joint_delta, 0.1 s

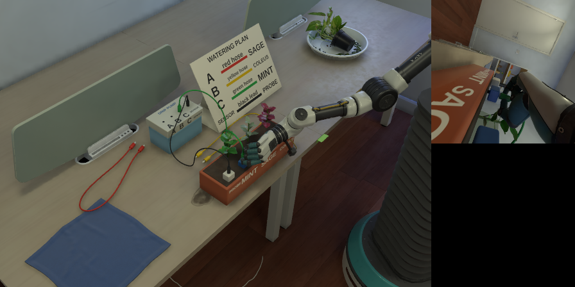R joints 45 -1 47 60 -20 -136, 779 -161 128, 90 -31 -30, 36 93 12, 0, tips 15 37 104, 18 59 108, 6 45 63, -10 43 56, -22 41 51. Torso joints 353. Base. Camera 1204 969 1296, -21 -71 -68, -96 29 0

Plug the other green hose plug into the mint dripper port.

R496503496504498492499t505519490i505478486m500500500r500500500l501499501 B500500500
